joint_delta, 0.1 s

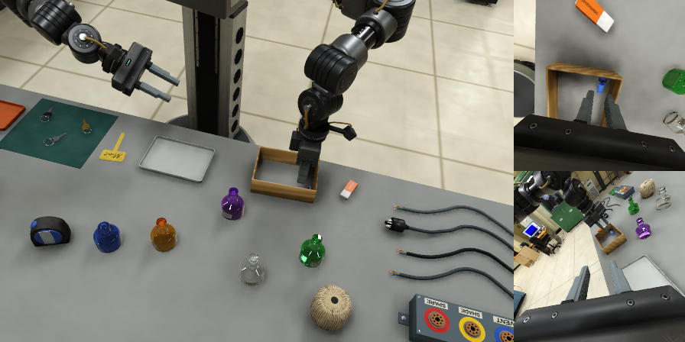R joints 69 1 -67 80 -51 11 -98, 479 218 991, -22 89 -39, 92 6 -38, 36. L joints 95 76 -103 96 -75 -4 35, 455 572 861, 13 3 -99, 96 25 14, 21. Torso joints 690. Camera 1121 701 1613, -62 -23 -75, -43 90 8

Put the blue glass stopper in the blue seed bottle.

R500500500501500500500500 L460490492481549491484500
